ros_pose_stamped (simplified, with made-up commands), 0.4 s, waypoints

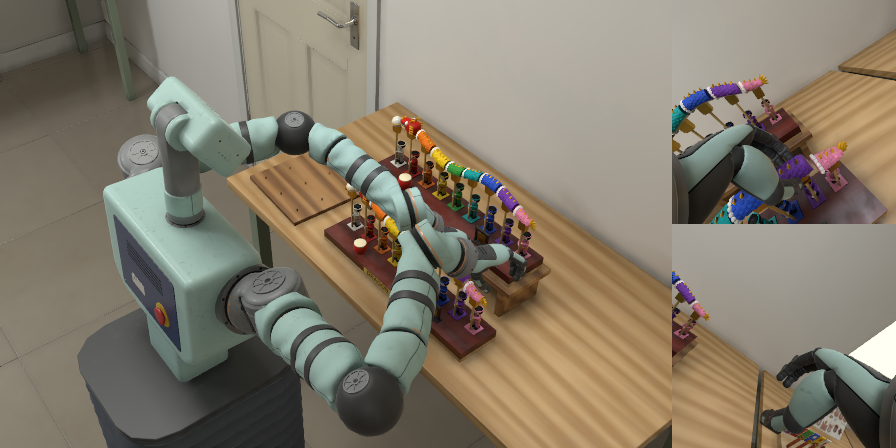R 398 -402 363, 32 -12 -94, 88 -32 34, 39, tips 12 14 104, 20 65 105, 6 65 105. L 503 -209 172, -4 -30 -95, -100 0 4, 19, tips 12 -23 103, 20 -55 105, 5 -55 105. Base. Camera -403 -1031 1381, 44 60 -67, 80 -60 -2
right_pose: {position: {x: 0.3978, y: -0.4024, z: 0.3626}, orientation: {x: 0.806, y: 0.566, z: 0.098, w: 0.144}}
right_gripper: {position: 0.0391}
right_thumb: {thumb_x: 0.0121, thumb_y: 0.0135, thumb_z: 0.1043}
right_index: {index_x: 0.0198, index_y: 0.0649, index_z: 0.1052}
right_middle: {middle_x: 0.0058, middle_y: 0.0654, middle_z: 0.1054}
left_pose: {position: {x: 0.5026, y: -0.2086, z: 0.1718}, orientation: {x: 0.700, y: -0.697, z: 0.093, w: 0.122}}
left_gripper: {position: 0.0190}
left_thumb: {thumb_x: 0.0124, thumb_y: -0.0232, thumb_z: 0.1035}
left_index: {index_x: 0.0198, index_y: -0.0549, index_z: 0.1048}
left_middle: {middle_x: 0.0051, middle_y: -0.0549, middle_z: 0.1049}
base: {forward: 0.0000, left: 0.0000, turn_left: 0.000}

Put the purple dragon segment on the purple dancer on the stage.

right_pose: {position: {x: 0.3991, y: -0.4027, z: 0.3620}, orientation: {x: 0.806, y: 0.566, z: 0.098, w: 0.143}}
right_gripper: {position: 0.0394}
right_thumb: {thumb_x: 0.0122, thumb_y: 0.0133, thumb_z: 0.1043}
right_index: {index_x: 0.0198, index_y: 0.0651, index_z: 0.1052}
right_middle: {middle_x: 0.0058, middle_y: 0.0655, middle_z: 0.1054}
left_pose: {position: {x: 0.5039, y: -0.2094, z: 0.1731}, orientation: {x: 0.700, y: -0.698, z: 0.092, w: 0.121}}
left_gripper: {position: 0.0043}
left_thumb: {thumb_x: 0.0129, thumb_y: -0.0325, thumb_z: 0.1010}
left_index: {index_x: 0.0192, index_y: -0.0503, index_z: 0.1037}
left_middle: {middle_x: 0.0047, middle_y: -0.0504, middle_z: 0.1036}
base: {forward: -0.0001, left: 0.0001, turn_left: 0.000}
